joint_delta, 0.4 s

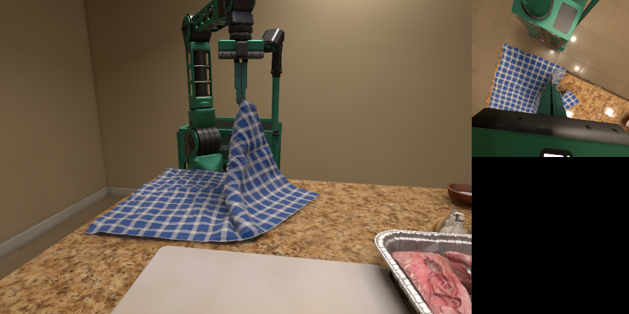R joints -43 -9 -4 102 12 86 11, 569 161 1162, 0 0 -100, -28 96 0, 2. Camera 1426 323 1207, -95 -20 -25, -20 98 0

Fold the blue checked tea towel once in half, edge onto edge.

R548452458641478405421498
